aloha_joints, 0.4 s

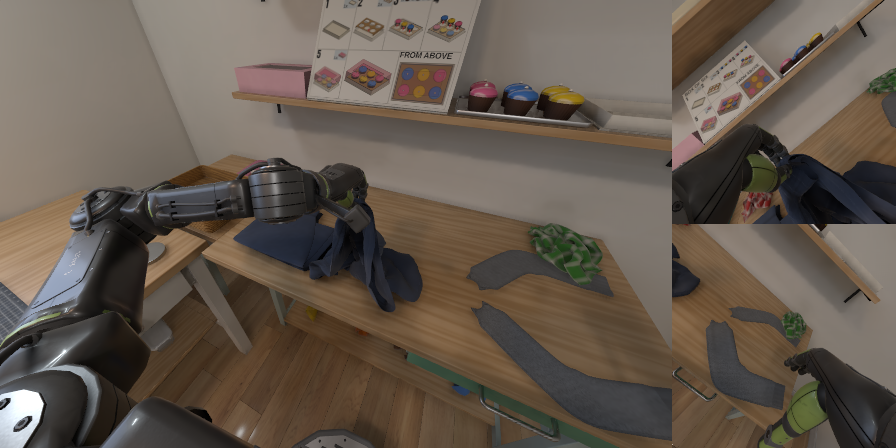R joints 39 131 -44 125 114 -38 5, 317 -453 1086, 0 0 -100, 100 0 0, 96, tips 15 -12 123, 21 106 124, 4 106 125, -13 107 122, -28 104 102. L joints 85 53 -69 135 39 -78 68, 481 124 1131, 47 -11 -88, -85 20 -48, 1, tips 15 -48 123, 21 -64 125, 4 -62 125, -13 -57 122, -28 -59 110. Torso joints 429. Base. Head 20 40. Camera 101 28 1407, 72 26 -64, 34 -94 0
[1.478, 0.916, -1.196, 2.349, 0.680, -1.364, 1.181, 0.01, 0.015, -0.048, 0.123, 0.021, -0.064, 0.125, 0.004, -0.062, 0.125, -0.013, -0.057, 0.122, -0.028, -0.059, 0.110, 0.679, 2.289, -0.776, 2.187, 1.986, -0.659, 0.095, 1.00, 0.015, -0.012, 0.123, 0.021, 0.106, 0.124, 0.004, 0.106, 0.125, -0.013, 0.107, 0.122, -0.028, 0.104, 0.102, 0.429, 0.000, 0.000, 0.000, 0.351, 0.700]

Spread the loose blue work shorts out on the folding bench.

[1.636, 0.833, -1.148, 2.198, 0.901, -1.403, 1.071, 0.00, 0.019, -0.075, 0.107, 0.020, -0.045, 0.119, 0.005, -0.054, 0.122, -0.013, -0.058, 0.122, -0.028, -0.060, 0.110, 0.682, 2.290, -0.774, 2.185, 1.990, -0.663, 0.093, 1.00, 0.015, -0.012, 0.123, 0.021, 0.106, 0.124, 0.004, 0.106, 0.125, -0.013, 0.107, 0.122, -0.028, 0.104, 0.102, 0.427, 0.000, 0.000, 0.000, 0.350, 0.700]
